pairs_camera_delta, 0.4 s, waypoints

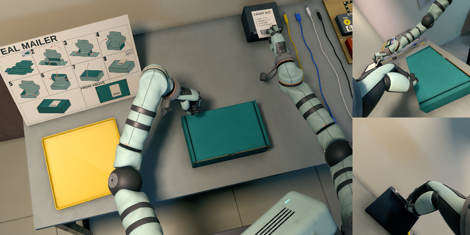R 324 -287 1459, -13 -48 87, -11 -86 -49, 0, tips 13 37 103, 18 49 105, 4 51 105. L 46 -17 1298, 7 61 79, -92 34 -18, 0, tips 29 -55 86, 17 -35 54, 5 -34 54. Base. Camera 2143, 0 -35 -94

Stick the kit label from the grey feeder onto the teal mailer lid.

R: position x=+0 y=+1 z=+2 rotation rx=-0.3 ry=+0.0 rz=+0.0 grip=-1 thumb thumb_x=+1 thumb_y=+10 thumb_z=-4 index index_x=+0 index_y=-10 index_z=-4 middle middle_x=+0 middle_y=-6 middle_z=-2 | L: position x=+0 y=+0 z=+0 thumb thumb_x=+0 thumb_y=-1 thumb_z=+0 index index_x=+0 index_y=+0 index_z=+0 middle middle_x=+0 middle_y=+1 middle_z=+0 | base forward=+0 left=+0 turn_left=+0.0
